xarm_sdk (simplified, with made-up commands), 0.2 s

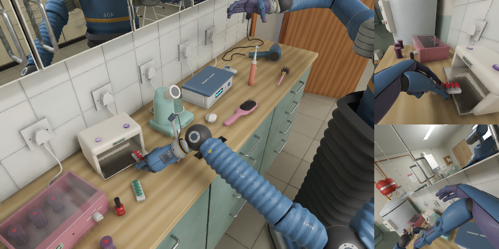R 496 -396 1265, 54 83 -15, 84 -52 14, 116, tips 15 -27 139, 23 111 142, 6 111 142, -11 111 137. L 948 -19 907, 52 -53 -67, -71 -70 0, 15, tips 16 -19 145, 15 -63 142, 6 -37 68, -9 -35 59. Camera 871 637 1608, -10 -76 -64, -99 14 -1
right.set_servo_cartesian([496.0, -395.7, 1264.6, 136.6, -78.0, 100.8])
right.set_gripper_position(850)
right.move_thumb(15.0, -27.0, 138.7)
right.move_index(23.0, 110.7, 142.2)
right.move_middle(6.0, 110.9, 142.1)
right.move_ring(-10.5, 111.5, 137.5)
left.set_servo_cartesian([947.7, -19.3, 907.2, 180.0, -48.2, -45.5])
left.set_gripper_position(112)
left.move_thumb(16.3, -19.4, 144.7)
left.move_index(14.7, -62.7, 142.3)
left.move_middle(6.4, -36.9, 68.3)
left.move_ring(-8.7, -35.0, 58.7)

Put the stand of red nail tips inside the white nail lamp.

right.set_servo_cartesian([496.1, -395.9, 1264.4, 136.4, -77.9, 101.0])
left.set_servo_cartesian([962.0, -42.3, 900.2, 180.0, -48.1, -45.0])
left.set_gripper_position(0)
left.move_thumb(15.4, -24.1, 144.8)
left.move_index(15.3, -56.9, 140.8)
left.move_middle(6.5, -36.0, 68.0)
left.move_ring(-8.7, -35.0, 58.6)
